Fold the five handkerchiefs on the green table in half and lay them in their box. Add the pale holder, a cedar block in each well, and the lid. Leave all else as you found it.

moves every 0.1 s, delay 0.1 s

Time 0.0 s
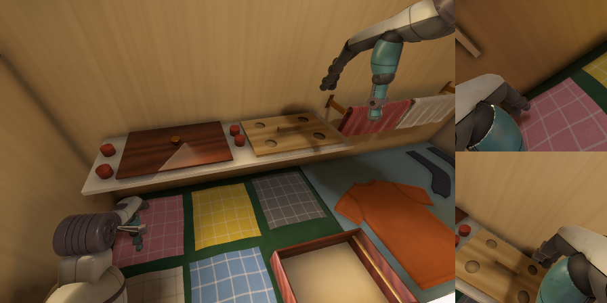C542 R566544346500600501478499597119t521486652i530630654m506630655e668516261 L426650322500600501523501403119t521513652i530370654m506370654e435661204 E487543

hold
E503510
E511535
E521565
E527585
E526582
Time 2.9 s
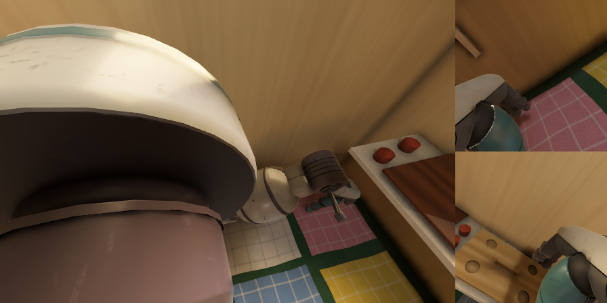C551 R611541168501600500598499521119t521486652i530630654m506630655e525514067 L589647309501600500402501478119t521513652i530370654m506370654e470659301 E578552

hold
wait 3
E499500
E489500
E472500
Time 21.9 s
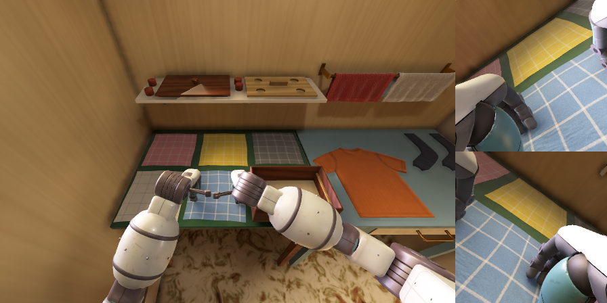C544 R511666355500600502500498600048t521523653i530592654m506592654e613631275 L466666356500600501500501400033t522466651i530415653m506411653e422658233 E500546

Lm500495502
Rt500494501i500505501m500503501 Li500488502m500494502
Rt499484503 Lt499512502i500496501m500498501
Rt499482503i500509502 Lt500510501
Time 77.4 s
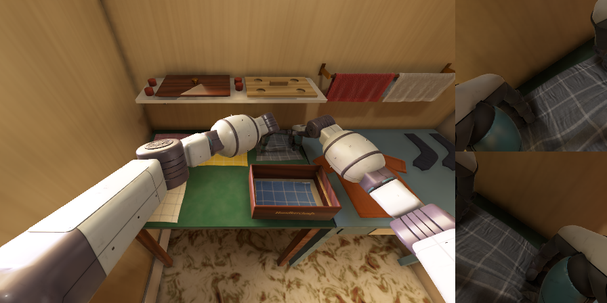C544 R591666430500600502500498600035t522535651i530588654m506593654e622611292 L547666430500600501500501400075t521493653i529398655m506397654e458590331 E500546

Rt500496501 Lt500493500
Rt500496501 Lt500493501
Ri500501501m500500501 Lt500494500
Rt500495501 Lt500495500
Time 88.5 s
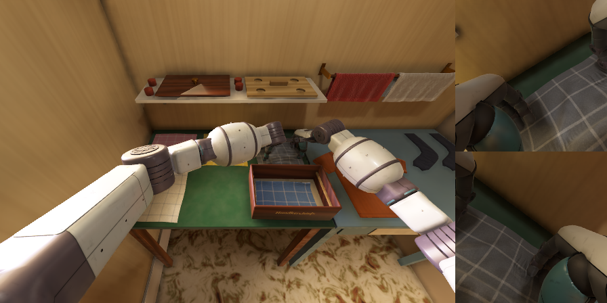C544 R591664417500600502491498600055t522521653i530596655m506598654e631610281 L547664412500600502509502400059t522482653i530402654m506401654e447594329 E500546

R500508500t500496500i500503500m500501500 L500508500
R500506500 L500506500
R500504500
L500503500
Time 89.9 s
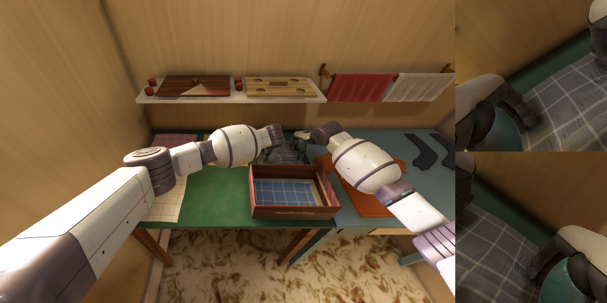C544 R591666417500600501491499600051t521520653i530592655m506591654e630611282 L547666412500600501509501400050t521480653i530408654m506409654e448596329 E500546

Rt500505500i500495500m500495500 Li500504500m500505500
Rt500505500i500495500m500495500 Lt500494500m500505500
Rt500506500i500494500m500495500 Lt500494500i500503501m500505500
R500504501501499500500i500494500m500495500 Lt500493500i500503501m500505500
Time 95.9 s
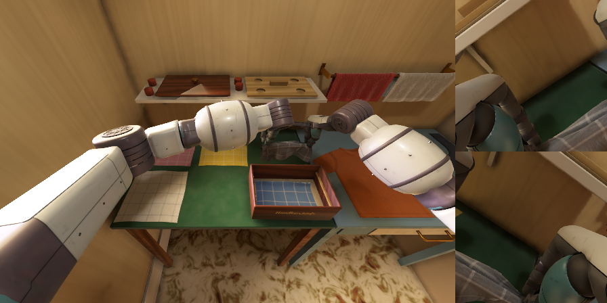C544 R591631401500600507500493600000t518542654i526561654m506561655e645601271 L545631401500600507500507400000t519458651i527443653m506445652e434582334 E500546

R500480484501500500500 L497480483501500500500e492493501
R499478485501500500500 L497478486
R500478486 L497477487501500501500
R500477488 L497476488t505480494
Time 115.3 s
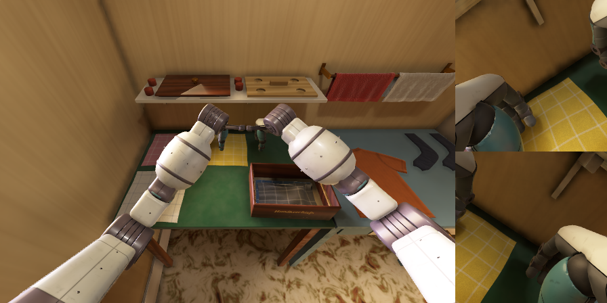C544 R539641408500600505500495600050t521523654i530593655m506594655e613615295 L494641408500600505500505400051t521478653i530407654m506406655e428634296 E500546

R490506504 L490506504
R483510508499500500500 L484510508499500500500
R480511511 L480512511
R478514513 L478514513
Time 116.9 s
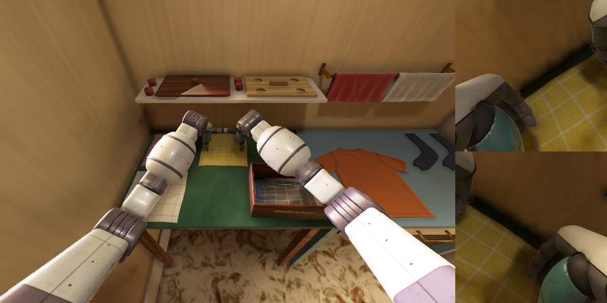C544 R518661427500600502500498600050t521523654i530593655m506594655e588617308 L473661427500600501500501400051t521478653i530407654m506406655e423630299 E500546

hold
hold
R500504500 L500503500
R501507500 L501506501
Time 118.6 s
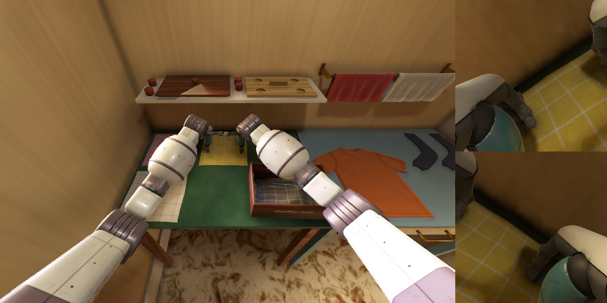C544 R518666427500600502500498600042t521526654i530589655m506589655e587619307 L474666428500600502500502400043t521474653i530410654m506411655e424631299 E500546

Ri500495500m500495500 Li500504500m500505500
Rt500506500i500495500m500495500 Lt500495500i500504500m500505500
Rt500507499i500494500m500495500 Lt500495500i500504500m500505500
Rt500508499i500494500m500495500 Lt500494500i500504500m500505500
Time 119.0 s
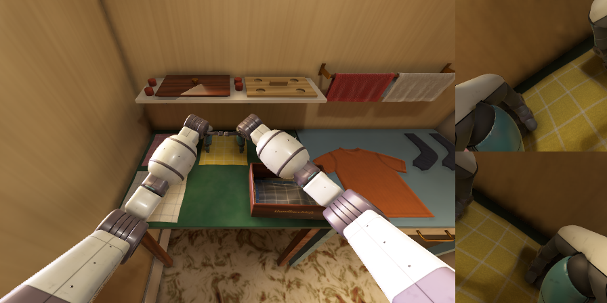C544 R518666427500600501500499600033t521529654i530583655m506583655e587619307 L474666428500600502500502400035t521471654i530415654m506417655e424631299 E500546

Rt500507499i500494500m500495500 Lt500494500i500504500m500505500
Rt500506500i500494500m500495500 Lt500493499i500504500m500505500
Rt500505500i500494500m500495500 Lt500493499i500504500m500505500
Rt500506500i500494500m500494500 Lt500494500i500504500m500505500
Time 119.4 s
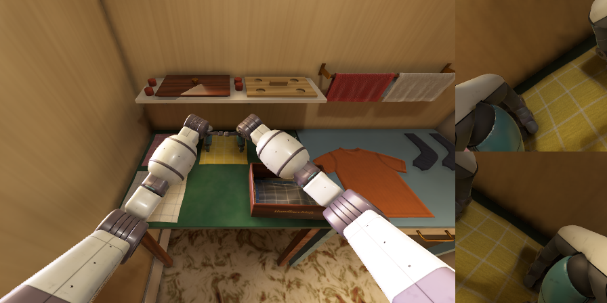C544 R518666427500600502500498600021t521534654i530575655m506577655e587619307 L474666428500600502500502400024t521466653i530420654m506423655e424631298 E500546

Rt501507500i500494500m500494500 Lt500495500i500504500m500505500
Rt501508500i500494500m500494500 Lt500495500i500505500m500505500
Rt500508499i500494499m500494499 Lt500493500i500505500m500505500
Rt500509499i500493500m500494500 Lt500493500i500505500m500506500
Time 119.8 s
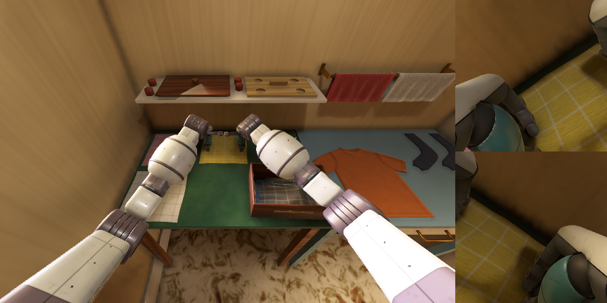C544 R518666427500600502500498600009t521539654i530568655m506569655e587619307 L474666428500600502500502400014t521462654i530425655m506429655e424631299 E500546

Rt500508499i500494500m500495500 Lt501493499i500505500m500506500
Rt500507499i500495499m500495500 Lt501492499i500505500m500506500
Rt500507500m500495500 Lt500493499i500505500m500506499
Rt500507500 Lt500494500i500505500
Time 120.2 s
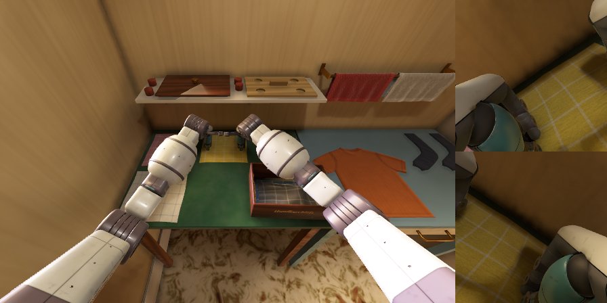C544 R518666427500600502500498600000t521546654i530560654m506563655e587619307 L474666428500600502500502400000t521455654i530431655m506437655e424631298 E500546

Rt500508499 Lt500495500i500505500m500502500
Rt501507498 Lt500494499i500506499
Rt501513496i500496499m500498499 Lt500493499
Rt502521493i499490496m500495497 Lt501492498m500502499
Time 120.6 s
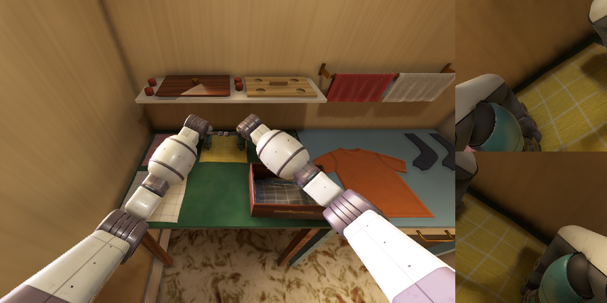C544 R518666427500600502500498600000t521547655i530560654m506560655e587619307 L474666428500600502500502400000t521451654i530436655m506439655e424631298 E500546

Rt503530488i499484493m501492495 Lt502482494i499511496m501505497
Rt504529488i499482492 Lt503473489i499517493m501508495
Lt503472488i499518492m501508495
Ri501481492 Li499518492
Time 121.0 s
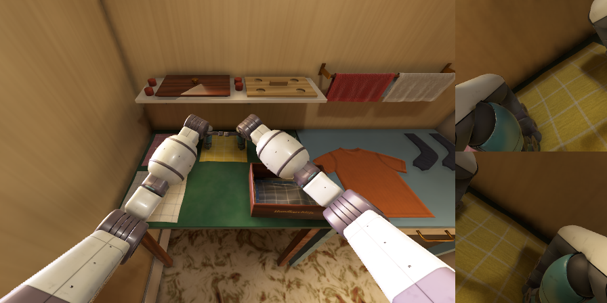C544 R518666427500600502500498600000t519550654i526562655m507559654e587619307 L474666428500600502500502400000t521448653i530437655m506441654e424631298 E500546

hold
Rm500493496
Lt504474489
hold
Ri495484493
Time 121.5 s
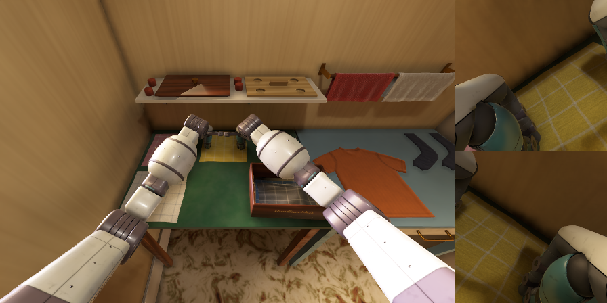C544 R518666427500600502500498600000t521551653i533559654m506559653e587619307 L474666428500600502500502400000t520448653i528436655m506441653e424631298 E500546

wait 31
L499501501
R501501500 L499500501
hold
R500500500
R500500500 L501499500
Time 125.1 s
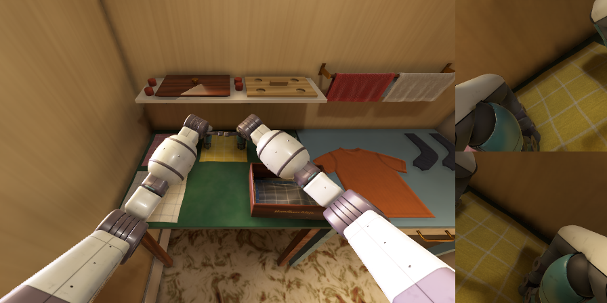C544 R518666427500600502500498600000t520551653i533559654m506559653e587619307 L474666428500600502500502400000t520448653i528436655m506441653e424631298 E500546

hold
hold
hold
Lt501501500i503499500m499494501
Li503498500
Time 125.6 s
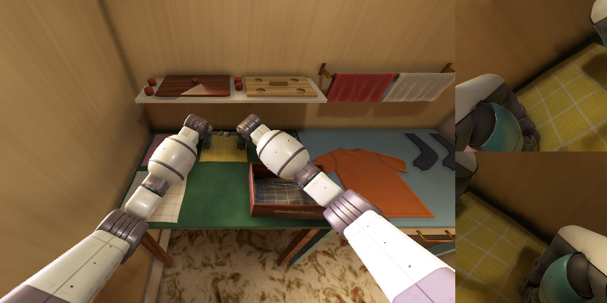C544 R518666427500600502500498600000t520551653i533559654m506559653e587619307 L474665428500600502500502400000t520448653i528436655m506441653e424631298 E500546

hold
Rt501500500i497505501m500506501 Lt500498499i500501500m500499501
Rt500499500i498506501 Lt501493497i500505498m500502499
Lt502485494i499511496m500505498
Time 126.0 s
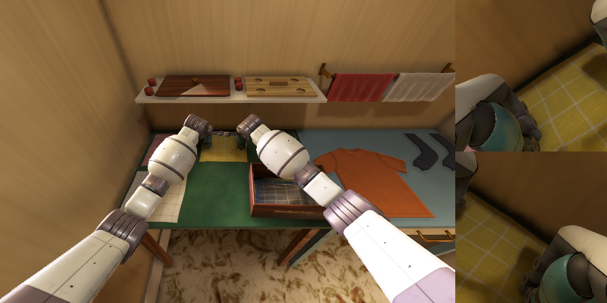C544 R518666427500600502500498600000t520551653i532563655m506561654e587619307 L474665428500600502500502400000t520449653i530434655m506435655e424631298 E500546

Rt500501499 Lt503481493i499513495m500506497
Rt501503499i500499499 Lt502490496i499507497m501503498
Ri500498499m500499500 Lt501498499i500502499m501500500
Rt501503499i500497499 Lt501500500i500501500m500499501
Rt501503499 Lt501500500i500501500
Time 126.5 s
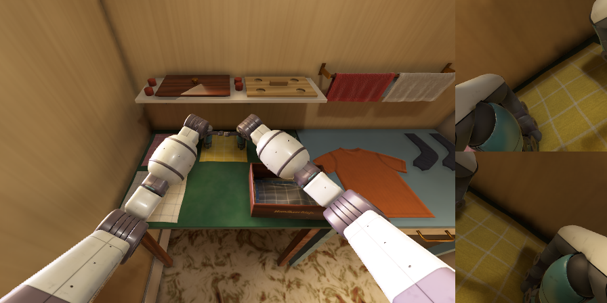C544 R518666427500600502500498600000t520551653i531565655m506564655e587619307 L474665428500600502500502400000t520448652i531435655m506437654e424631298 E500546

R500499502 L500499502
R500497504499500500500i499498499 L500497504499500500500
R500495506 L500496505
R500495505 L500496505
R500498503
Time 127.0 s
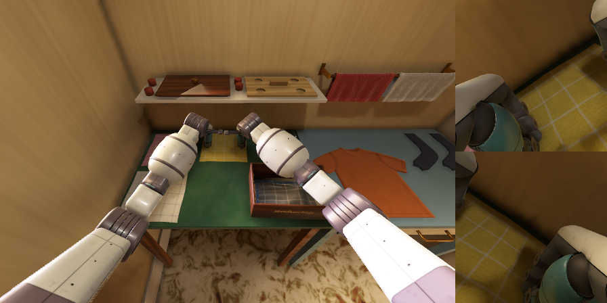C544 R518665428500600501500499600000t520551653i531565654m506564655e586618308 L474664429500600501500501400000t520449652i531435655m505437654e425630300 E500546

R500499501
hold
hold
hold
Rt501500500i500501500m500502500 Lt500501500i500498500m500497500
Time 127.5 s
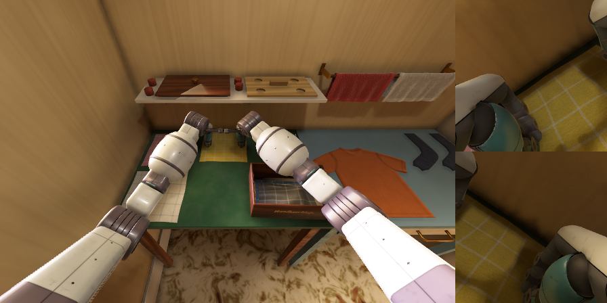C544 R518664429500600501500499600000t520552653i530565654m506564655e586618308 L474664430500600501500501400000t520449652i531435655m505437654e425629300 E500546

Rt500483502i501515502m499516502 Lt500518502i501482502m500484502
R500500501t501468502i501535502m499540503 L500499501t500539502i501467502m500462502
Rt500457500i500537500m500540500 Lt501541500i500460499m501460500
Rt501470499i499524499m501526498 Li499473498m501474498
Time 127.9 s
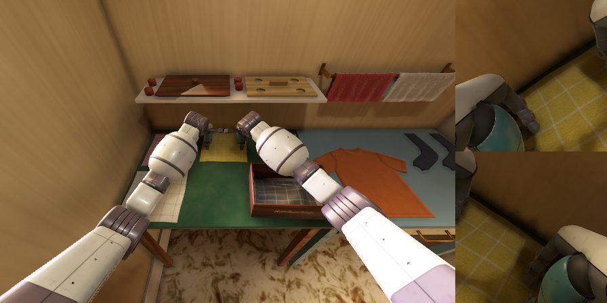C544 R518664429500600501500499600039t520530655i531588657m505590658e586618308 L474664430500600501500501400042t520474655i532411657m505411657e425629300 E500546

Ri499514498m501511497 Li499486498m500488498
Ri499506499 Li499496499m500496499
hold
hold
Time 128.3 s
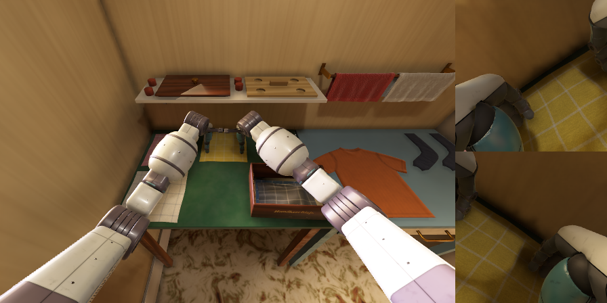C544 R518664430500600501500499600080t521507653i530608655m506608654e586618308 L474664430500600501500501400081t521493653i530391655m506392654e425629300 E500546

Lt500499500i500501500
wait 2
R500500501 L500500501
R500500502 L500500502
R500500502 L500500502
R500500502 L499501502
R500500502
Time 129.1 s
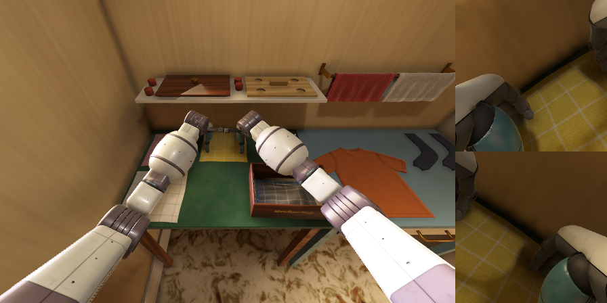C544 R518664430500600501500499600081t521507653i530608655m506609654e585617309 L474664431500600501500501400080t521492653i530392655m506392654e425629301 E500546

R500500502 L500500502
R500500502
R500500502 L500500502
R500500502 L500500502
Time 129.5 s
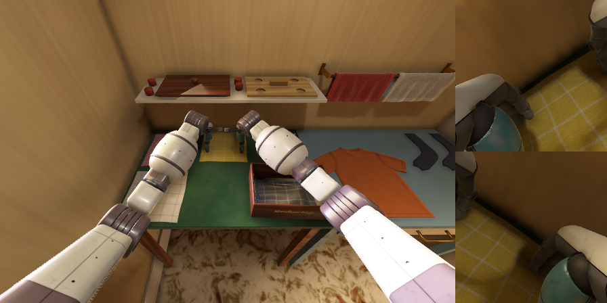C544 R518664431500600501500499600081t521507653i530608655m506609654e585617309 L474664431500600501500501400080t521492653i530392655m506392654e426628301 E500546

R500500502 L500500502
L500500502
R500500502
R500500502 L500500502
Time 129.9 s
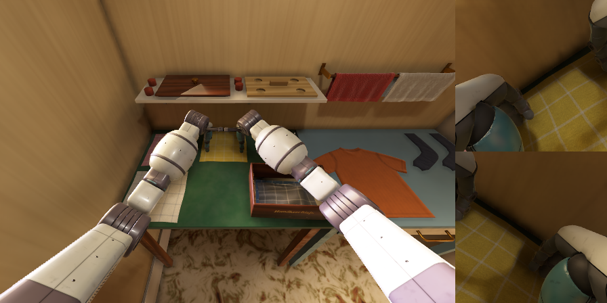C544 R518664432500600501500499600081t521507653i530608655m506609654e584617310 L474664432500600501500501400080t521492653i530392655m506392654e426628302 E500546

R500500502
R500500502 L500500502
R500500502
R500500502 L500500502
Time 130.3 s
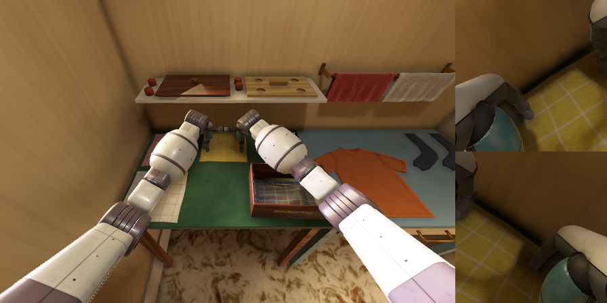C544 R518664432500600501500499600081t521507653i530608655m506609654e584616310 L474664433500600501500501400080t521492653i530392655m506392654e426628302 E500546

R500500502 L500500502
hold
R500499502 L500499502
hold
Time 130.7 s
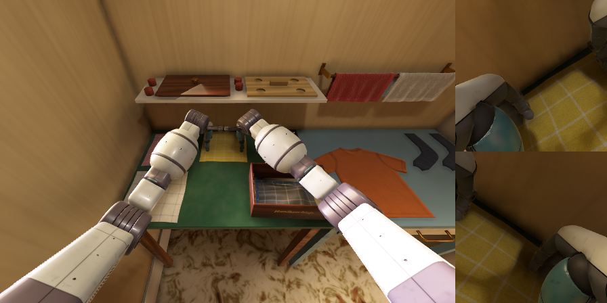C544 R519664433500600501500499600081t521507653i530608655m506609654e584616310 L474664433500600501500501400080t521492653i530392655m506392654e427627303 E500546

hold
hold
hold
R500500501
hold
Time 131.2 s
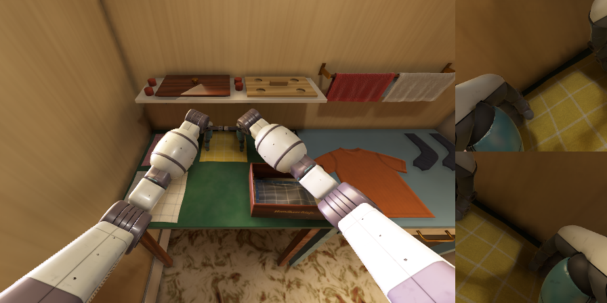C544 R519664433500600501500499600081t521507653i530608655m506609654e583616311 L474664434500600501500501400080t521492653i530392655m506392654e427627303 E500546

hold
R500503500 L500503501
R500505499 L500505501
R500507499 L500507500
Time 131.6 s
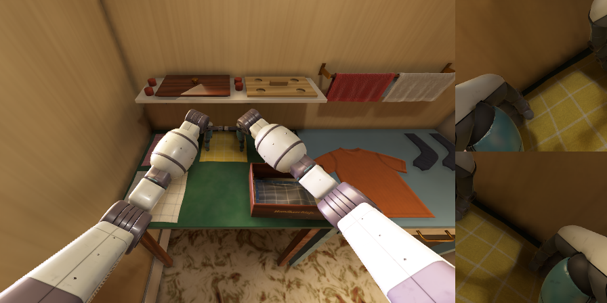C544 R519664434500600501500499600081t521507653i530608655m506609654e583616311 L474664434500600501500501400080t521492653i530392655m506392654e427627303 E500546

R500506500 L500506500
hold
hold
hold
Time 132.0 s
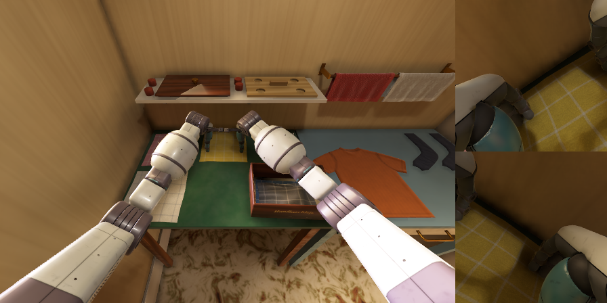C544 R518666434500600501500499600081t521507653i530608655m506609654e583617311 L474666434500600501500501400080t521492653i530392655m506392654e427627303 E500546

hold
L500502501
Rt501501500
R500502500 Lm500499501
Rm500500501
Lt501500501
hold
Rt500502500i500498500m500498500 Lt500497500i500501500m500501500
Rt500505500i500495500m500495500 Lt500496500i500505500m500505500
L500503500
Ri500495500m500495500 Lt500495500i500505500m500505500
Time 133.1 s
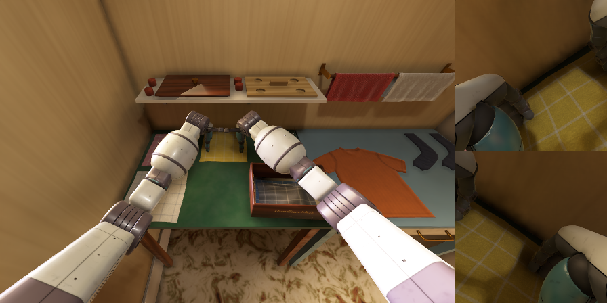C544 R518666434500600502500498600078t521508653i530606655m506608655e583617310 L474666434500600501500501400078t521491653i530393655m506393655e427627303 E500546

Rt500504500i500495500m500495500 Li500505500m500505500
Rt500504500i500495500m500495500 Li500505500m500505500
Rt500504500i500495500m500495500 Lt500495500i500505500m500505500
Rt500504500i500495500m500495500 Lt500495500i500505500m500505500
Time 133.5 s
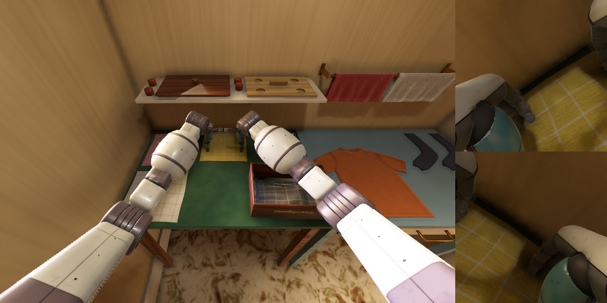C544 R518666434500600501500499600069t521512653i530600655m506603655e583617311 L474666434500600501500501400070t521489653i530400655m506397655e427627303 E500546

Rt500504500i500495500m500495500 Li500505500m500505500
Rt500505500i500495500m500495500 Lt500495500i500505500m500505500
Ri500495500m500495500 Lt500495500i500505500m500505500
Rt500505500i500495500m500495500 Li500506500m500505500
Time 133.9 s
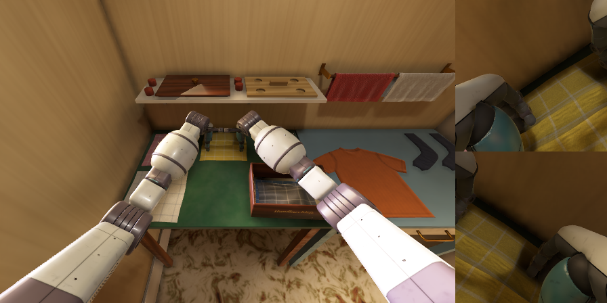C544 R518666434500600501500499600061t521515653i530594655m506599655e583617311 L474666434500600501500501400062t521486653i530405655m506402655e427627303 E500546

Rt500505500i500495500m500495500 Lt501495500i500506500m500505500
Rt500505500i500495500m500495500 Lt501495500i500506500m500505500
Rt500505500i500494500m500495500 Lt500495500i500506500m500505500
Rt500505500i500494500m500495500 Lt500495500i500506500m500505500
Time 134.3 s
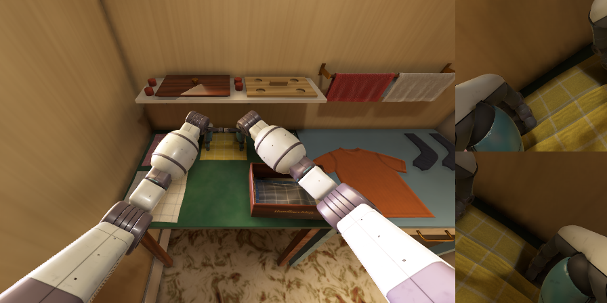C544 R518666434500600501500499600052t521519653i530589655m506593655e583617311 L474666434500600501500501400053t521482653i530410655m506408655e427627303 E500546

Rt500505500i500494500m500495500 Lt500495500i500507500m500505500
Rt500505500i500493500m500495500 Lt500495500i500507499m500505500
Rt500506500i500493500m500495500 Lt500495500i500508499m500505500
Rt500506500i500493500m500495500 Lt500494500i500507500m500505500
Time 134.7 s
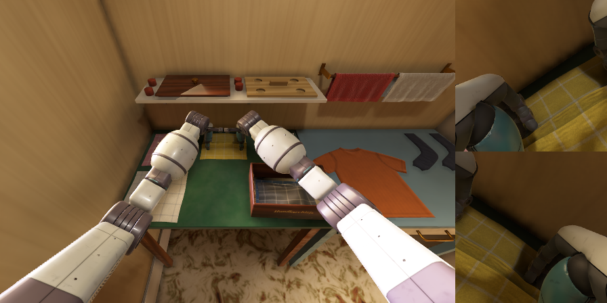C544 R518666434500600501500499600041t521523653i530583655m506587655e583617311 L474666434500600502500502400042t521478653i530416655m506414655e427627303 E500546

Rt500506500i500492499m500495500 Lt500494500m500505500
Rt500506500i500492499m500495500 Lt500494500i500505500m500505500
Rt500506500i500493500m500495500 Lt500494500i500506500m500505500
Rt500507500i500495500m500495500 Lt500493500i500507500m500505500
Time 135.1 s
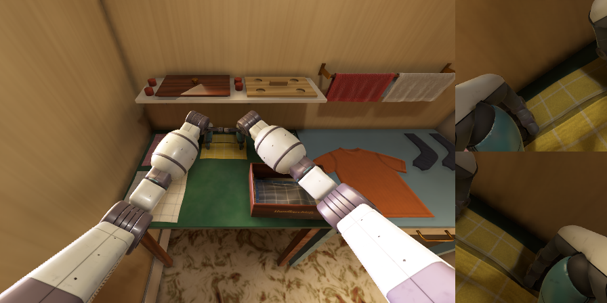C544 R518666434500600501500499600028t521529654i530574655m506581655e583617311 L474666434500600501500501400031t521473654i530423655m506420655e427627303 E500546

Rt500508500i500494500m500495500 Lt500493500i500506500m500505500
Rt500508500i500494500m500494500 Lt500492500i500507500m500505500
Rt500508499i500494500m500494500 Lt500493500i500508500m500505500
Rt500509499i500493499m500494500 Lt500492499i500508499m500505500
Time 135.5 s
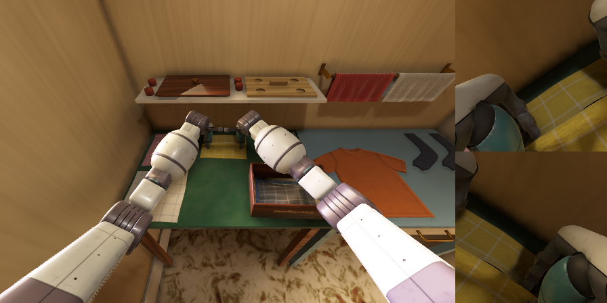C544 R518666434500600501500499600015t521535654i530567655m506574655e583617311 L474666434500600501500501400019t521468654i530431655m506427655e427627303 E500546

Rt500508499m500494500 Lt500491499i500508498m500505500
Rt500507500m500494500 Lt500491499m500506499
Rt500506500m500494500 Lm500506500
Rt500507500m500494500 Lt500492500m500505500
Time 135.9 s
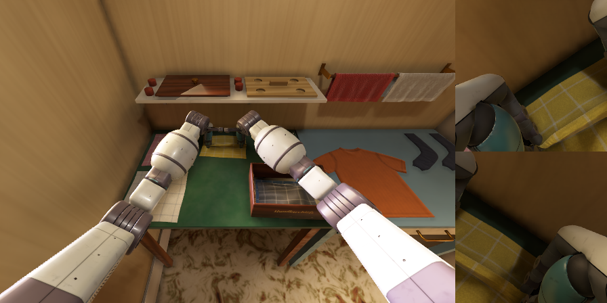C544 R518666434500600501500499600002t521542654i530561654m506567655e583617311 L474666434500600501500501400004t521461654i530441654m506433655e427627303 E500546

Rt500509499m500494499 Lt500496499m500505500
Rt501509498i500496499m500496498 Lt501486496i500505498m500503498
Rt502519494i499489496m501493496 Lt502476492i499511495m501507496
Rt503528490i499482493m501489495 Lt503468489i499516493m501509495
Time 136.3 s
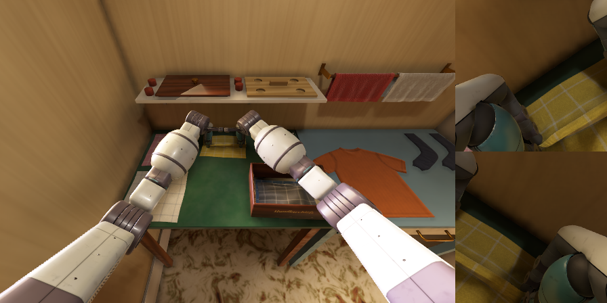C544 R518666434500600501500499600000t521544655i530563655m505564656e583617311 L474666434500600501500501400001t521460654i530441654m506437655e427627303 E500546

Rt503532488i499481492m501489495
hold
hold
Ri501481492
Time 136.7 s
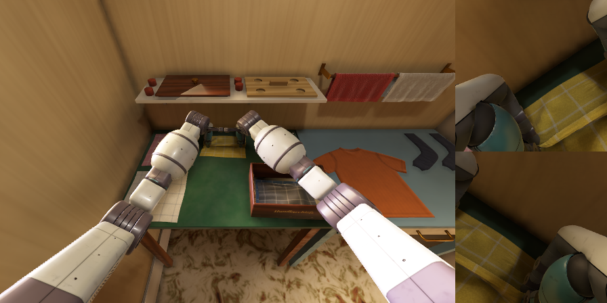C544 R518665434500600501500499600000t520546654i527562654m505562655e583617311 L474666434500600501500501400000t520459654i526440654m506439654e427627303 E500546

hold
hold
hold
hold
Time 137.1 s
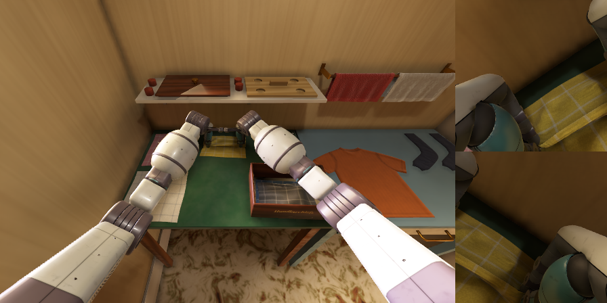C544 R518665434500600501500499600000t522546654i531561655m505561655e583617311 L474666434500600501500501400000t520459654i526440654m506439654e427627303 E500546

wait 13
L499503501
R502503500 L499502501
R502502500
L499501501
R501501500
hold
hold
hold
hold
hold
hold
hold
hold
hold
hold
R501499498 L499498498
R501495496 L499494495
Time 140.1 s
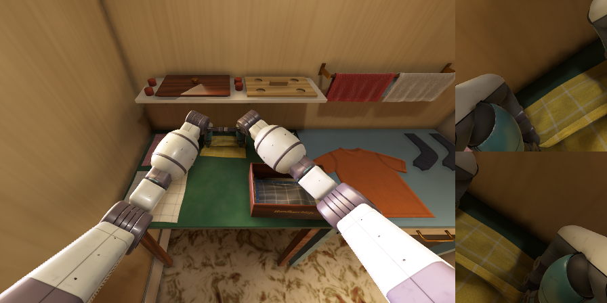C544 R518665434500600501500499600000t521546654i531561655m506560654e583617311 L474666434500600501500501400000t520459654i526440654m506439654e427627303 E500546

R501490493 L499489492e491501497
R500485490 L499485489
R501483487 L499483486500500500500
R501482486e513498496 L500483484
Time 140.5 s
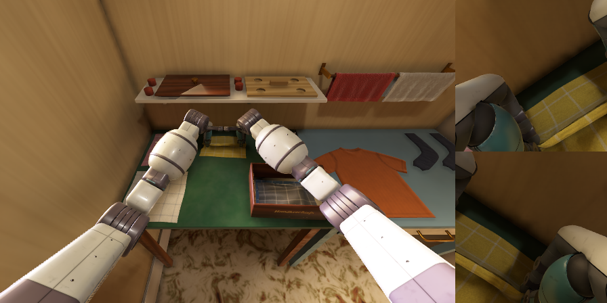C544 R518662431500600501500499600000t521546654i531561655m506560654e585617309 L474661431500600501500501400000t520458654i526440654m506440654e425628301 E500546

R501483485501500500500e514498496 L500483484500500500500
R501483485 L499483484500500500500
R501484484 L499483484501500500500
R501483484500500500500 L500482484
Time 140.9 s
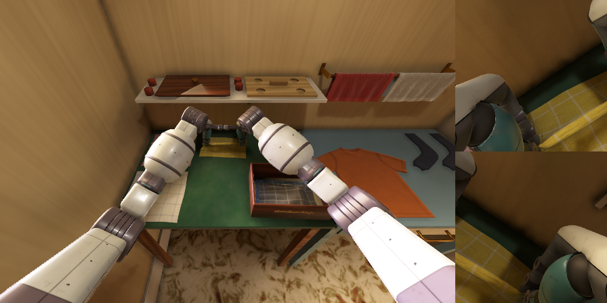C544 R518654425500600503500497600000t521546654i531561655m506560654e590617307 L474655425500600502500502400000t520458654i526440654m506440654e421630299 E500546

R501483484 L500482484
R502482484500500500500 L500482485500500500500
R501482485501500500500 L500482485
R502482485 L500482484501500500500
